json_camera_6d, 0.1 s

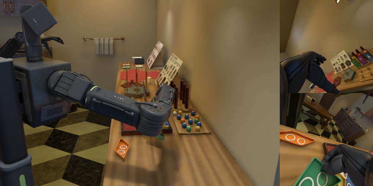R 38 158 1199, 6 96 27, -81 -11 58, 0, tips 12 33 104, 20 43 105, 4 43 104, -8 35 47, -18 34 43. L -505 -271 1520, 57 63 53, -67 73 -15, 81, tips 13 10 103, 18 -89 104, 3 -90 105, -11 -90 102, -24 -88 86. Base. Camera 606, 0 -95 -31
{"right": {"position": [0.038, 0.158, 1.199], "rotation": [-0.584, 0.252, -0.771, -0.809, -0.109, 0.577], "gripper": 0.000, "thumb": [0.012, 0.033, 0.104], "index": [0.020, 0.043, 0.105], "middle": [0.004, 0.043, 0.104], "ring": [-0.008, 0.035, 0.047], "little": [-0.018, 0.034, 0.043]}, "left": {"position": [-0.505, -0.271, 1.520], "rotation": [0.475, 0.269, -0.838, -0.670, 0.728, -0.146], "gripper": 0.081, "thumb": [0.013, 0.010, 0.103], "index": [0.018, -0.089, 0.104], "middle": [0.003, -0.090, 0.105], "ring": [-0.011, -0.090, 0.102], "little": [-0.024, -0.088, 0.086]}, "base": [0.000, 0.000, 0.000]}

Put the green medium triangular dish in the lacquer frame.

{"right": {"position": [-0.020, 0.140, 1.250], "rotation": [-0.280, 0.296, -0.913, -0.957, -0.015, 0.289], "gripper": 0.000, "thumb": [0.016, 0.063, 0.087], "index": [0.016, 0.028, 0.097], "middle": [0.004, 0.031, 0.097], "ring": [-0.008, 0.035, 0.047], "little": [-0.018, 0.034, 0.043]}, "left": {"position": [-0.506, -0.271, 1.520], "rotation": [0.474, 0.268, -0.839, -0.670, 0.728, -0.145], "gripper": 0.081, "thumb": [0.013, 0.010, 0.103], "index": [0.018, -0.089, 0.104], "middle": [0.003, -0.090, 0.105], "ring": [-0.011, -0.090, 0.102], "little": [-0.024, -0.088, 0.086]}, "base": [0.000, 0.000, 0.000]}
